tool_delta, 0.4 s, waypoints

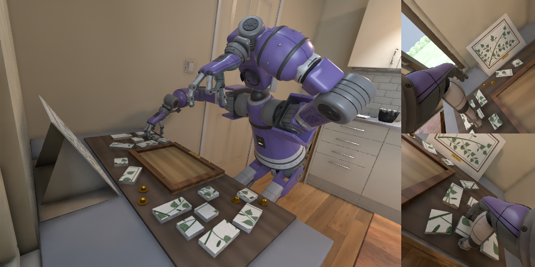R -219 359 1015, 0 100 0, -75 0 -66, 56, tips 15 11 124, 24 83 125, 7 83 125, -10 40 66. L 31 72 546, 0 100 0, 84 0 54, 96, tips 15 12 123, 23 -106 124, 6 -106 125, -10 -40 66. Base. Camera 383, 3 30 95, 99 -11 0

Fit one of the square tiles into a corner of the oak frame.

R500500498499499500474t500514500i500485500m500485500r500500500 L500500500t500500500i500500500m500500500r500500500 B499500500
